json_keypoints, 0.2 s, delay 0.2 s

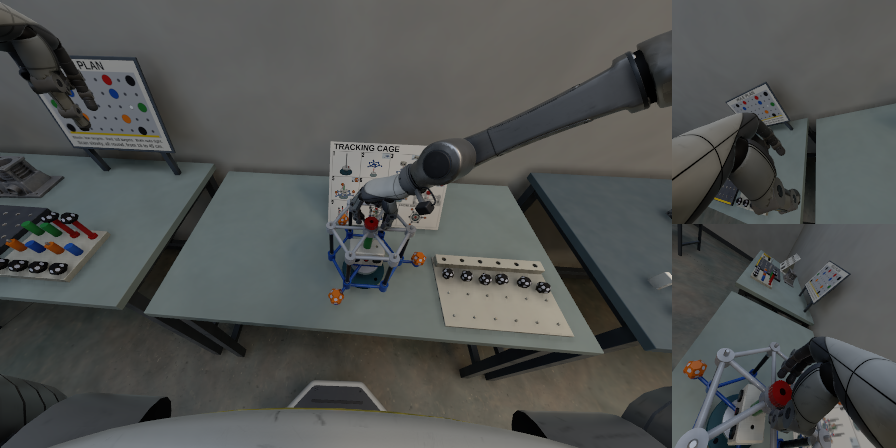R 523 -77 1030, 0 0 -100, 42 91 0, 46, tips 14 20 134, 26 82 136, 7 82 135, -11 44 71. L 503 419 1312, 0 0 -100, -87 -49 0, 35, tips 13 -16 134, 16 -87 136, 7 -47 80, -11 -43 71. Base. Camera 132 4 1485, 64 2 -77, 3 -100 0
{"right": {"points": [523.7, -76.7, 1150.0, 509.3, -106.6, 1030.0, 537.3, -46.5, 1030.0], "thumb": [13.6, 19.9, 133.9], "index": [25.7, 82.4, 135.8], "middle": [6.6, 82.3, 135.1], "ring": [-10.7, 44.0, 70.5]}, "left": {"points": [502.7, 418.6, 1431.6, 479.0, 405.2, 1311.6, 526.7, 432.2, 1311.7], "thumb": [12.9, -15.6, 133.7], "index": [15.8, -86.6, 135.5], "middle": [6.9, -46.7, 79.8], "ring": [-11.1, -43.4, 71.0]}, "base": [0.0, 0.0, 0.000]}

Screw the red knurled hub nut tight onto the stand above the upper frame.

{"right": {"points": [524.4, -78.2, 1149.3, 530.3, -110.7, 1029.3, 517.9, -45.5, 1029.3], "thumb": [13.7, 19.6, 133.9], "index": [25.9, 83.0, 135.7], "middle": [6.6, 82.1, 135.1], "ring": [-10.8, 44.0, 71.0]}, "left": {"points": [502.8, 417.4, 1431.9, 479.1, 403.9, 1311.9, 526.9, 430.9, 1312.0], "thumb": [13.0, -15.3, 133.7], "index": [16.3, -87.0, 135.5], "middle": [6.9, -46.8, 79.7], "ring": [-11.1, -43.6, 70.7]}, "base": [0.0, 0.2, 0.000]}
